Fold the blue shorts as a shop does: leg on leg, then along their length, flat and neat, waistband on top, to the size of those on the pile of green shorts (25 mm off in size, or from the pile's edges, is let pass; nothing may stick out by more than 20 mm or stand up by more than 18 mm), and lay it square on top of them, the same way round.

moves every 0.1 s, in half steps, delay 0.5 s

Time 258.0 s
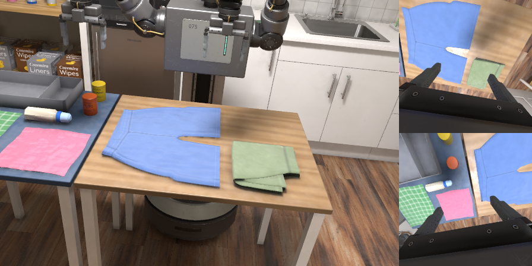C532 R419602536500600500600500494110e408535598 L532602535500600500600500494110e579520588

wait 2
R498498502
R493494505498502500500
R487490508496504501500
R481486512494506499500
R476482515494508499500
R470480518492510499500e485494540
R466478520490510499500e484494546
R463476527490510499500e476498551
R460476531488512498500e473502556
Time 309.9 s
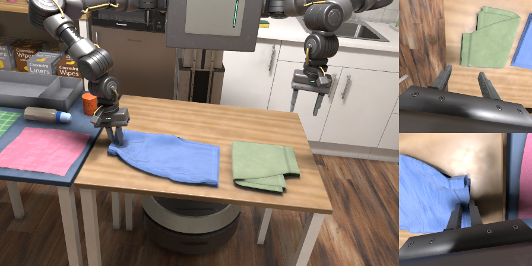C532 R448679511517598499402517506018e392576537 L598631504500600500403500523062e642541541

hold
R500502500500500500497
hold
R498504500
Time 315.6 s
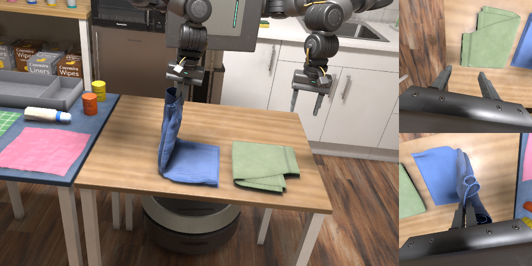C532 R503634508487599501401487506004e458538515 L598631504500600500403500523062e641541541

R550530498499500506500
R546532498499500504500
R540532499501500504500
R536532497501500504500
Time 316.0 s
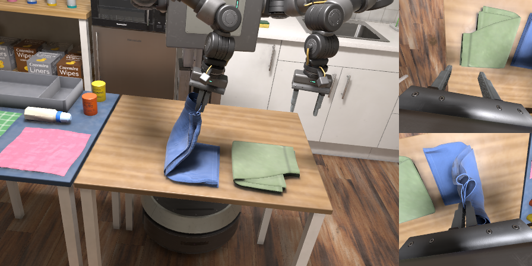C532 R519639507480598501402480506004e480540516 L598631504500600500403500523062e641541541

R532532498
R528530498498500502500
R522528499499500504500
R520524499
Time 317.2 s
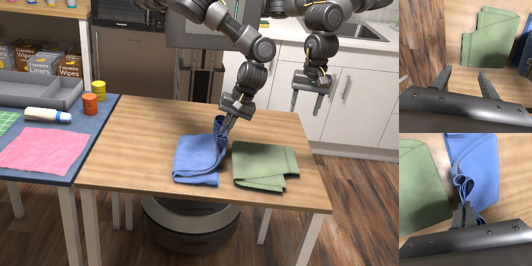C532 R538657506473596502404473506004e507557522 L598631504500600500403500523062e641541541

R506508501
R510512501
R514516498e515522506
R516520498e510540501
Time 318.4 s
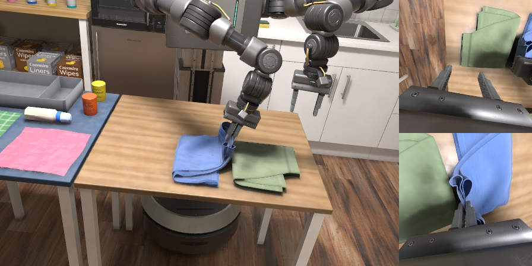C532 R543665505473596502404473506004e511573524 L598631504500600500403500523062e641542542

hold
hold
hold
hold
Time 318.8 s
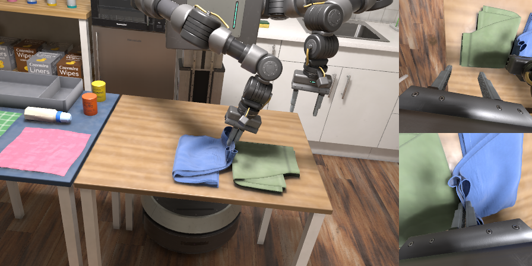C532 R545668505474597501404474506004e511578524 L598631504500600500403500523062e641541542

hold
R502498500500500500510
R502498498500500498521
R504498499499500496500e493486495
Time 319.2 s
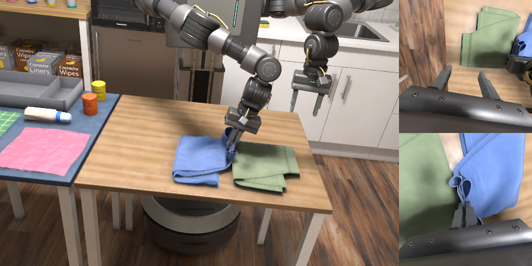C532 R545669505475597501403475506004e510578524 L598631504500600500403500523062e641541541

R504496499499500494519e487482492
R502494500499500492500e480482486
R502494500499500492510e478484489
R502498500501500492500e484486488
R504496499501500492508e483488490
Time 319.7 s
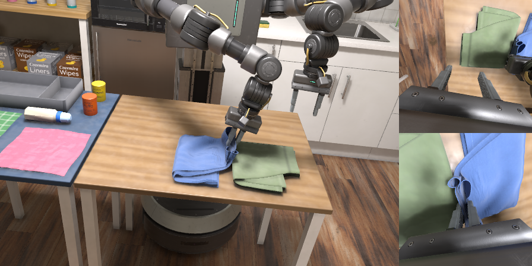C532 R545668505476597501403476506025e510577523 L598631504500600500403500523062e642541541

R504496499499500492500e482490488
R504494499499500494504
R502486500499500492500
R504474499501500490500
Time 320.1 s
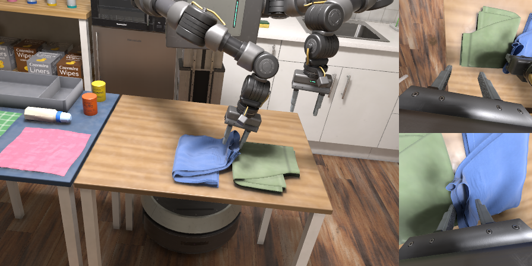C532 R546667505481598501402481506048e506573521 L598631504500600500403500523062e642541541

R502466500501500490500e472468487
R498460498499500490500e472454489
R489458495499500492500
R481458490501500492500
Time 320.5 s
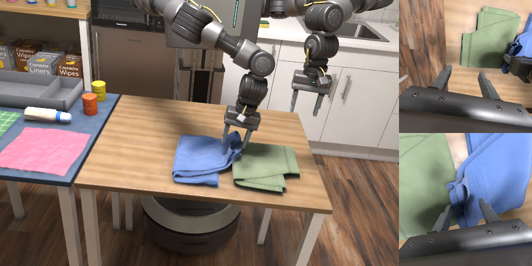C532 R547666505486599501401486506060e503571519 L598631504500600500403500523062e642541541

R468460484501500490500
R455466476501500490500
R440474469501500490500
R429478465499500490500
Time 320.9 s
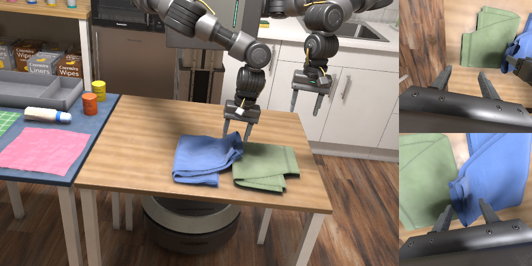C532 R547659505493600500400493506060e496563516 L598631504500600500403500523062e641541541

R423486461499500490500
R418492458501500490500
R414496456501500492500
R416498458499500492500
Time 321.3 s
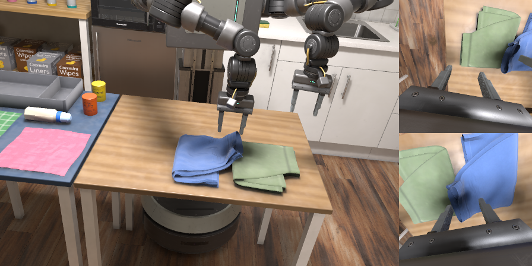C532 R539651501500600500400500506060e481558512 L598631504500600500403500523062e642541541

R425502461499500490500
R429504467499500490500e424498508
R442506473499500492500e440500508
R453506478
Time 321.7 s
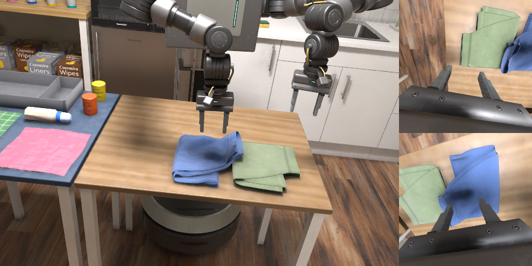C532 R523649492507600500400507506060e461557510 L598631504500600500403500523062e642541541

R466506484499500496500
R476506489499500496500
R487504496
hold
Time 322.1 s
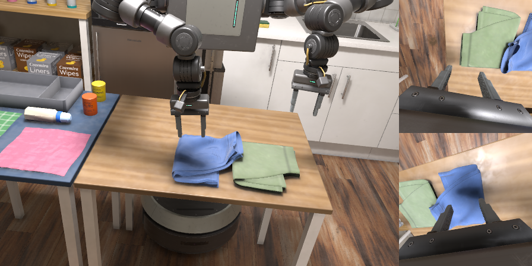C532 R507649485514599499401514506060e445557511 L598631504500600500403500523062e642541541

hold
hold
R502502500 L484502502498498500500
L468504504
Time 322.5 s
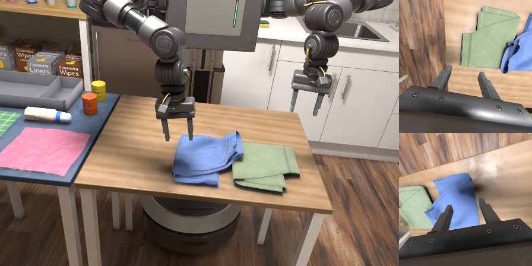C532 R500650481517599499402517506060e439559512 L598631504500600500403500523062e642541541

R500504500 L458506505498498500500
R500504500 L456506506496496501500
R500506500 L457506508496496501500
R502504500 L453508508498496500500
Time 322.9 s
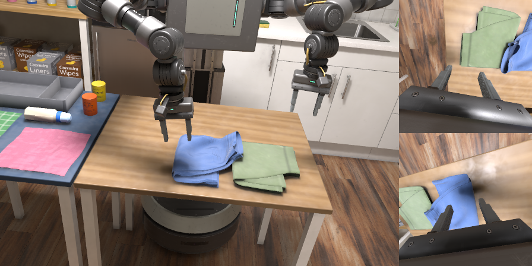C532 R500651481517599499402517506060e439559512 L598631504500600500403500522062e641541541

R502504500 L448508507496496501500
R502506498 L444510507496496501500
R500508498 L440510508496494501500
R500506500 L435512508496494502497
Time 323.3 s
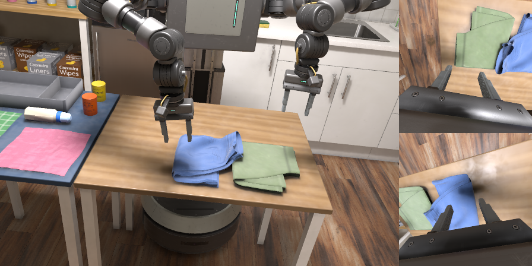C532 R500651481517599499402517506060e440559511 L589632505500600498402500520062e637542538

R502506500 L431514511494494503500e447504477
R502508498500500502500 L427516511494494501500
R502510498 L423518512494494501500
R500510500500500500497 L419520510492492501500
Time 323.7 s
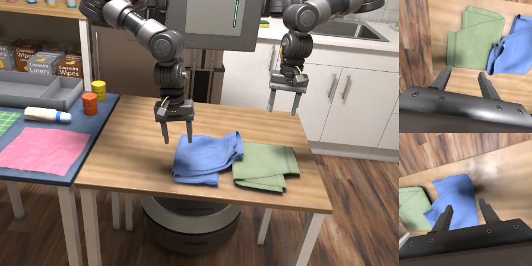C532 R501653481517599499402517506060e440560511 L579634506500600495401501517062e629543533

R500510500500500500500 L417520511492492501500
R502510500 L415522511492492501500
R502512500 L411524513494496501500
R502512498 L409524514494498501497
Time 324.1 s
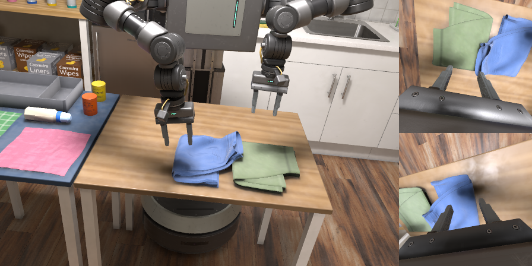C532 R501654481516599499401516506060e441562511 L564637508500600492401501512059e616545528

R502512498 L405526514494500499500e396514493
R500510498 L403528514494500499500
R500512500500500500497 L403530516494500499500
R500512500 L409532516494500499500
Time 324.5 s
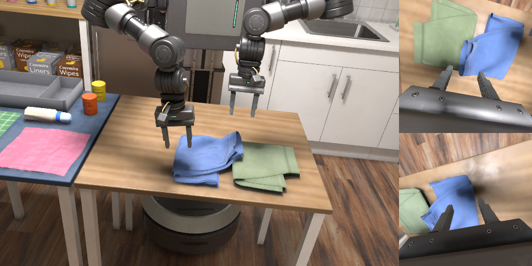C532 R501657481516599499401516506057e442563511 L546642511500599486400501507059e599549523

R502514500 L421536512494500499500
R502514500 L437536508494500499500
R502518500 L452538506496500497500
R502520500 L464542503495500495500
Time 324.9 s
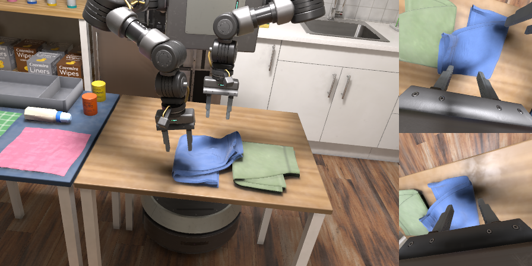C532 R501659480516599499401516506057e443565510 L526648514501598482400502506056e577553522

R500524500 L474546501497500492500
R500526500 L480550501499502490497e461556511
R500528500 L486548502499502490500
R502528500 L492544501499500492500e493608507
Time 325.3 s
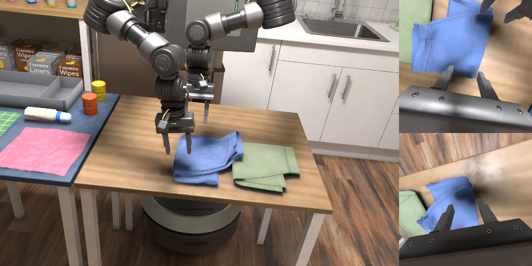C532 R502662480516599499401516506054e443567510 L510655516502598478400504506056e560560525

R502526502 L500536500499500494500e503602506
R502520500 L508532501e503564506
R502512500 L502516500
hold
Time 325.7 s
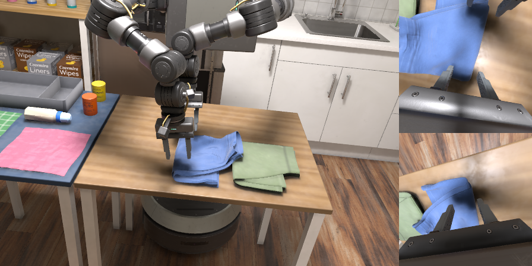C532 R502667480516599499401516506054e444571510 L505665516508597477401510507056e551570528

hold
hold
hold
hold
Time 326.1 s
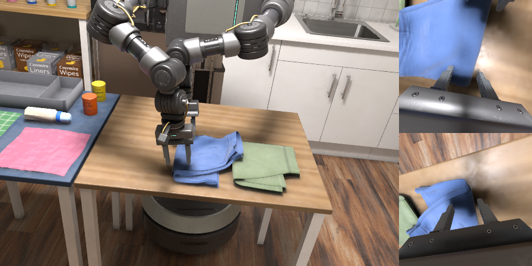C532 R502672480516599499401516506054e445574510 L505672516512597477401514507056e552585529

R501500504 L500502500
R501504506 L500506500
R501508508 L500508502
R501510508 L500510502
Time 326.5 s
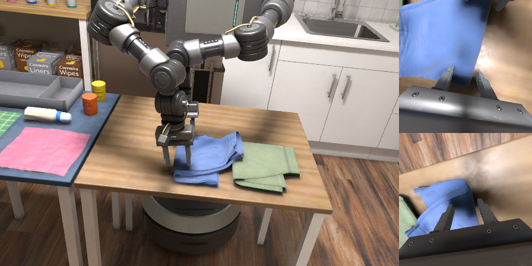C532 R502673480516599499401516506054e445574510 L505672516512597477401513507053e552585529

R501512506 L500514500e500518502
R501516504 L500516500e500520502
R500516502 L500514500e500516502
R502514502 L500512500e497516504
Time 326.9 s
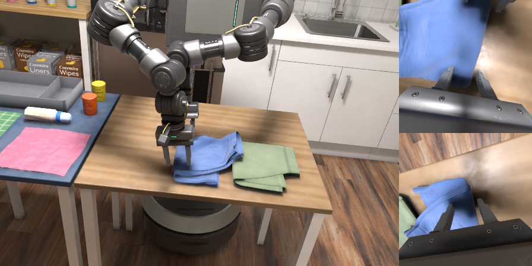C532 R502674481516599499401516506054e445575510 L505673516512597477401513506053e552585529

R502512502 L500510500
R500510500 L500506500
L502504500
R500502500 L500502502
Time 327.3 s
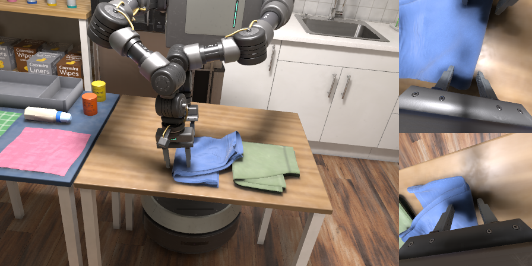C532 R502677482516599499401516506054e445577510 L505676516512597477401513507053e552589529

hold
hold
hold
R500502500 L500502500
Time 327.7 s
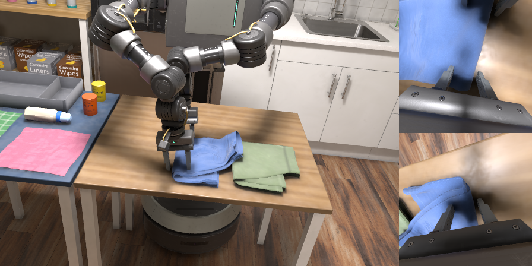C532 R502679482516599499401516506054e446578510 L505678516512597477401513507053e552590530

R500504500500500500495 L500504500500500500496
R502504500 L502504500500500498500
R504500499500500500492 L504502499500500498492
R504500499500500500496 L504500499
R504500499500500500494 L506500499500500500496
R504502499 L506500499500500498500
